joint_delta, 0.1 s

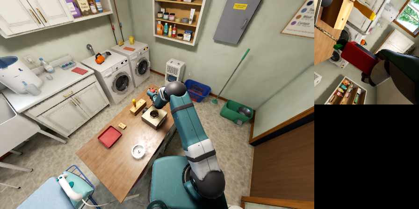R joints -23 58 96 -55 -84, 742 252 282, 95 -25 -18, 25 97 -1, 0, tips 15 39 118, 22 48 110, 4 36 99. Torso joints 869. Base. Camera 17 178 955, 63 4 -78, 6 -100 0

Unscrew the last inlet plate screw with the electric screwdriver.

R500501501500502500t505531486i499492496m499491488 B500500500
